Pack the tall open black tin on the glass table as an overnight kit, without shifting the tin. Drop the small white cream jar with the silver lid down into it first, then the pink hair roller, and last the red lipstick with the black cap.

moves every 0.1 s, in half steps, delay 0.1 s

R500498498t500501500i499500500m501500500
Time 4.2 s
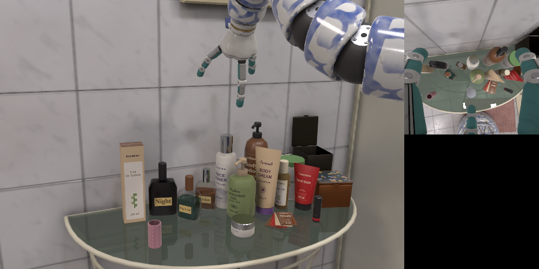C514 R518530490490584553595524481142t500418647i571541647m429541647e543500395

R502512492500498500500t500512500i490494500m510494500
R506528483500496500500
R512558470502492500500t500510499i491495499m509495499
R517584457502488500500t500507499i491495499m509495499
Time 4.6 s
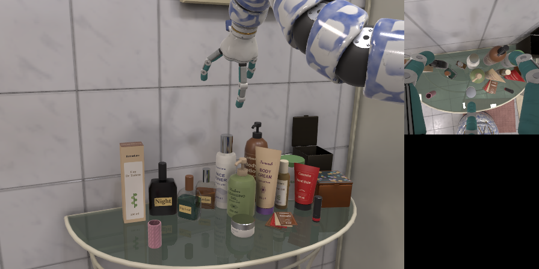C514 R519533489489584553595524482125t500429647i561535647m439535647e543501394

R521604448504484501500t500506500i490495500m510495500
R526618443504482501500t500506500i490494500m510494500e539578423
R529624441504482501500t500506500i489494500m511494500e543582424
R527628439504482501500t500507500i490494500m510494500e545580427
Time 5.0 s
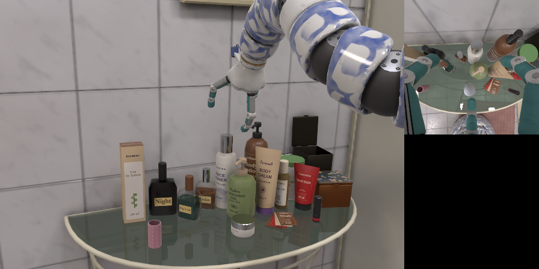C514 R522551480483583553596525491103t500437647i550529647m450529647e548511383

R527624441502482500500t500508500i491495500m509495500e545572433
R527626439500482500500t500508500i496497500m504497500e544566439
R526622443498482500500t500509500i497498500m503498500e543562449
R525624440494482499500t500509500e544562455
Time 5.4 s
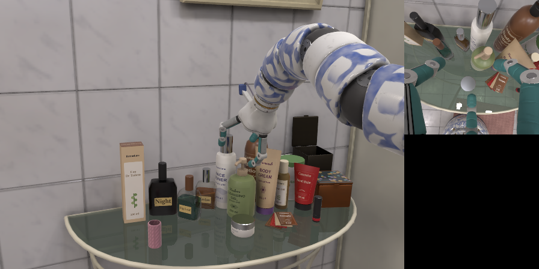C514 R527572470477582552597525502083t500447646i541524647m459524647e555524371

R525620442495482497500i487493498m513493498e543562461
R525618442495482497500t500503500i499500500m501500500e540558464
R522600452496484499500m498501500
R518578461498488500500
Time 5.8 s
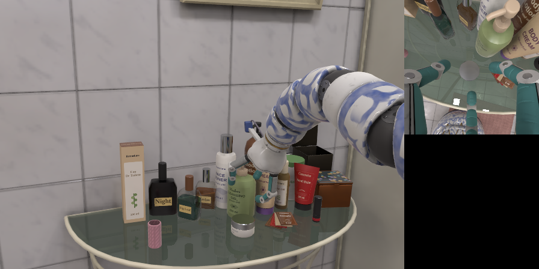C514 R531593461473584547596524512069t500454646i535521646m465521646e563534364

R510548476498492500500
hold
Ri501500500
hold
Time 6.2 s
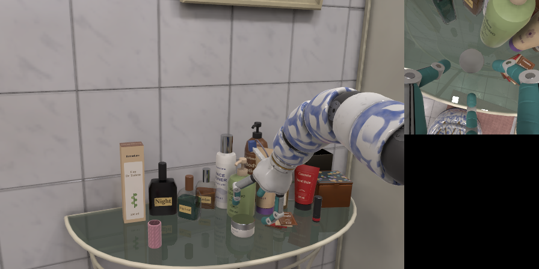C514 R533601457471585545596524516075t500454647i539523647m461523646e566539360

hold
hold
hold
R499498496
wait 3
R495506503497500497500
R491516510491500494500
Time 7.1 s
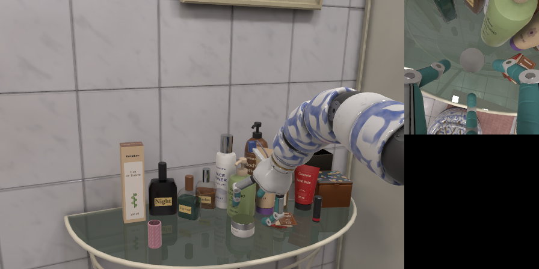C514 R532601457471585544596524516076t500454647i540523647m461523646e566539360

R485528519482500489500
R483536529475502486500
R484538533475502486500
R483544529477500486500
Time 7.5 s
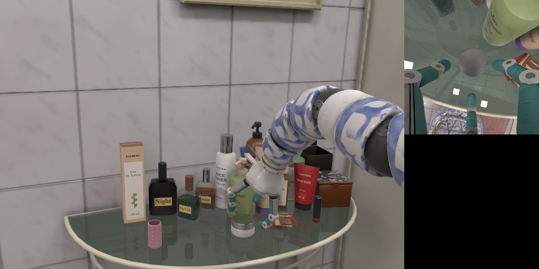C514 R530607460477591535597519513076t500454647i540523647m460523646e564539369

R488542524484500490500
R491540518489500495500
R493538511
R494532509
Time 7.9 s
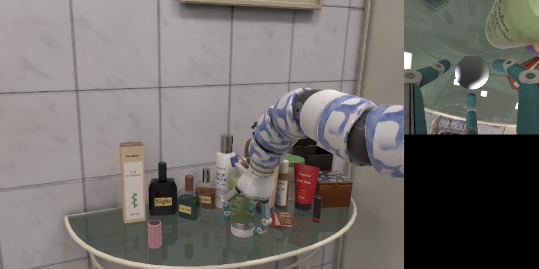C514 R528615464483595526598515511076t500454647i540523647m460523646e564540383

R494520507500500500500
hold
hold
Rt500505500i496498500m504498500
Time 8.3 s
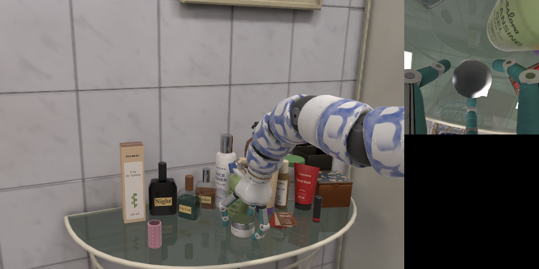C514 R527618465483595526598515511075t500454647i540523647m461523646e565541386

hold
Rt500505500i496498500m504498500
R500498498t500505500i496497500m504498500
Rt500505500i496497500m504498500
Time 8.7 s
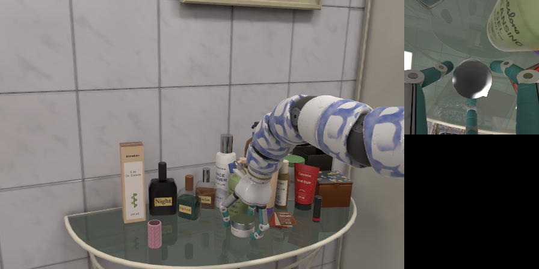C514 R527618465483595526598515511067t500459647i536521647m464521646e565541386

Rt500505500i496497500m504498500
Rt500505500i495498500m504498500
Rt500502500i499500500m504497500
Ri498499500m501499500
Rt500506498i492495497m507496498
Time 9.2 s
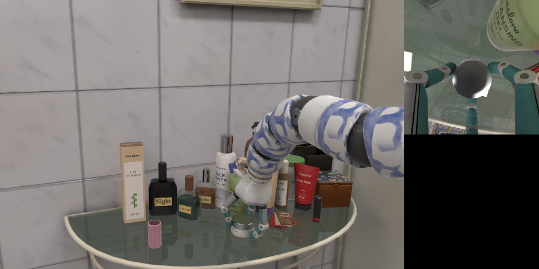C514 R527618465483595526598515511058t500464647i533519647m468519647e565541386

Rt500511497i485491495m513492496
Rt500514496i482489494m517490495
R500496498m516491495
R501484494
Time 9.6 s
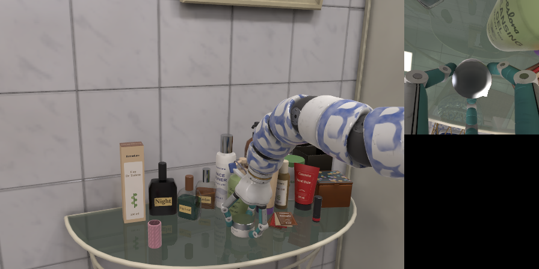C514 R527618465483595526598515511055t500465646i531518646m469518646e565541386

R504466491
R508444483i484490495
R511430480
R511434480e488476474
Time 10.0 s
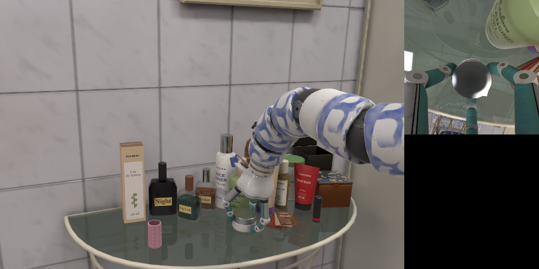C514 R528612464482595526598515511054t500465646i531518646m469518646e564539384

R511448482
R507468489
hold
hold
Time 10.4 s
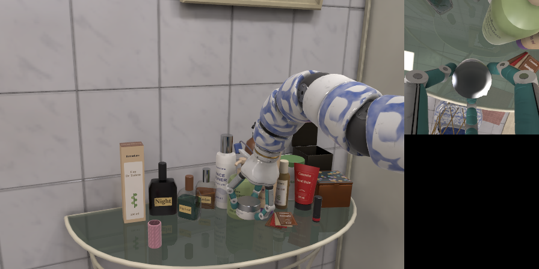C514 R530604462482595526598515511054t500465646i531518646m469518646e562536380

hold
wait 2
R499478498
R500456498
R510426494500504500500
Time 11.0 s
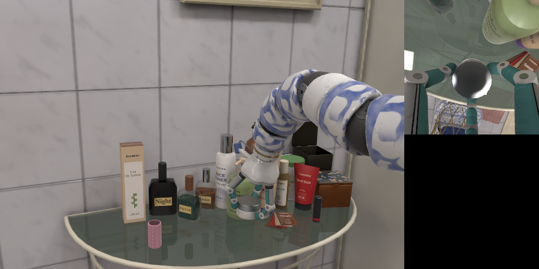C514 R530603461483595526598515511054t500465646i531518646m469518646e562535379

R526406494502510500500
R555402493505522503500
R581412495509530506500e507476465
R602426511513538507500
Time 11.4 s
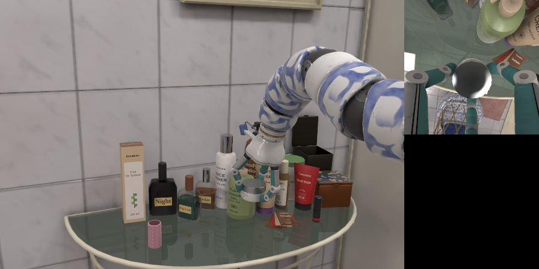C514 R534590461483595527599516506054t500465646i531518646m469518646e559528376

R608438531518540509500
R604450548522540510500
R600458564525538508500
R592464576525538508500
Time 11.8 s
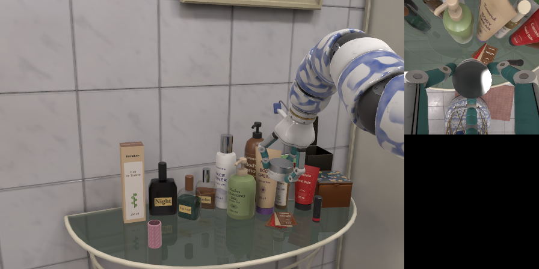C514 R551579465485591539597522487054t500465646i531518646m469518646e563526372

R590468588525540506500e523510532
R583474599521540505500e522510555
R579480606514540503500e521508575
R573482615506540501500e520498604
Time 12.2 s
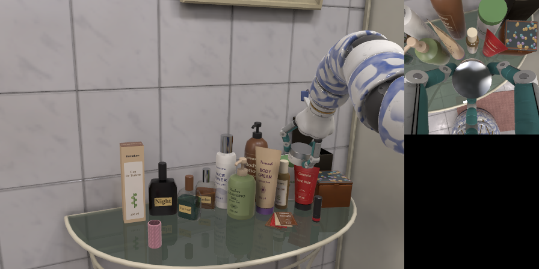C514 R566574479491584553591529469054t500465646i531518646m469518646e566527377

R566488617498540501500e523492625
R560492616487540501500e531484643
R554494614483538504500
R549496609478536505500
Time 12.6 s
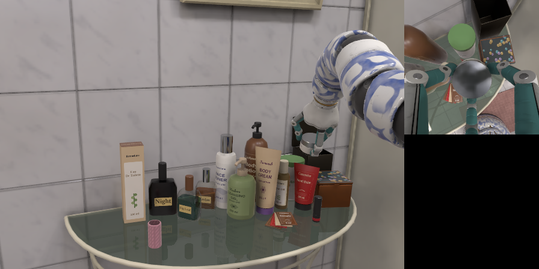C514 R577572499503585553581529449054t500465646i531518646m469518646e570527396

R542500599478532507500
R534502589478528507500
R529502581480524505500i485489495m516492494
R526504572482522506500
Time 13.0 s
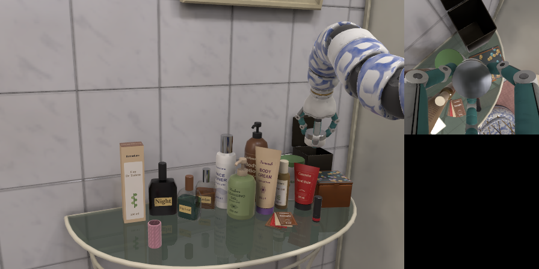C514 R585573516510591541568523431054t500465646i531518646m469518646e579521422

R524504570486522507500
R519506564488520507500
R517508558490520506500e563464596
R515504557493518504500e556464592
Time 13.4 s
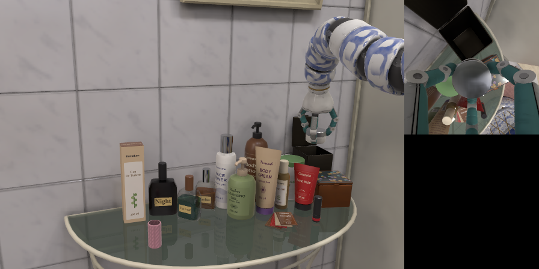C514 R589574528512594530558518420054t500465646i532517646m470518646e590513441

R514506553493518504500e555456586
R514506553495516505500e554450583
R513506547497516503500
R509502531
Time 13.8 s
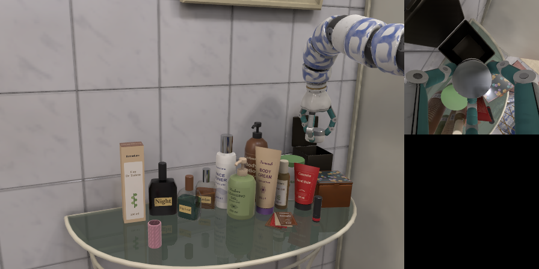C514 R592576538514596525549515414054t500465646i532517646m470518646e599506456

R503500513500506502500
Ri483491495m515491495
hold
hold
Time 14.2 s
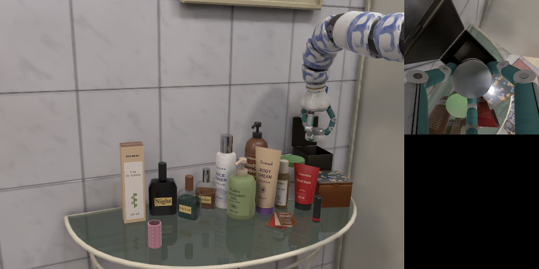C514 R593577543514596523544515412054t500465646i532517646m470518646e602502462

hold
hold
R499496498
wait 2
R505508505
R509522513
R514536518502502500500
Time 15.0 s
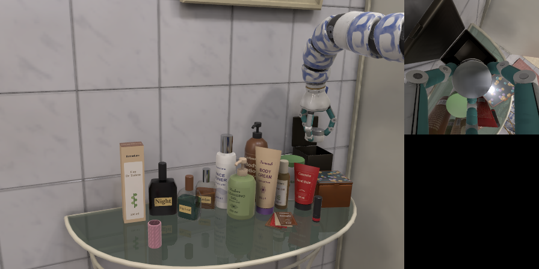C514 R593577543513596523544515412054t500465646i531517646m470518646e602502463

R510540517
R510540511
R503536503
hold
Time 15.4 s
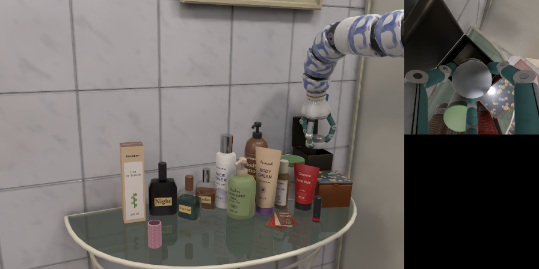C514 R595584546514596524544516411054t500465646i531517646m470518646e605500467

R499510498t500510497i488492496m511493496
R499500498t500503499i496497499m504497499
Rt500499500i501501500m499501500
Rt500497500i503502500m498502500
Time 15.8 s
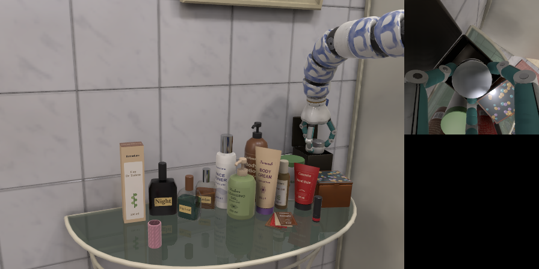C514 R595588546513596524543516411055t500465646i532518646m469518646e606501468

Rt500496500i504502500m497502500
Rt500496500i503501500
Rt500497500i501501500m497501500
hold
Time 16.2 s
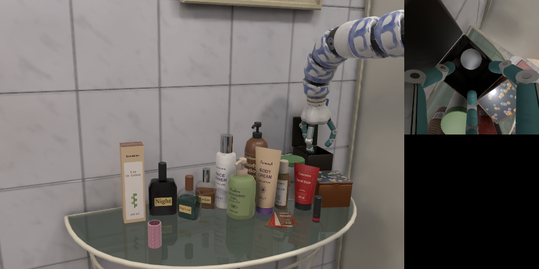C514 R595588546513596524543516411063t500461646i535520646m467520646e606501468

Ri500501500
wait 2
R499476496
R498458491t500505500i496498500m504498500
R495452478500498500500e502498476
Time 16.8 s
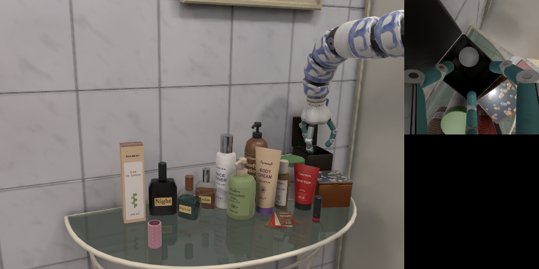C514 R595587546513596524543516411065t500459646i535520646m465520646e606501468

R491462463502494499500t500505500i496498500m504498500e498508456
R487466453502492499500t500501500i498499500m501499500e489516444
R487468452504490499500t500505499i493496499m507496499e476528438
R488472450504490499500t500502500i497498500m502498500
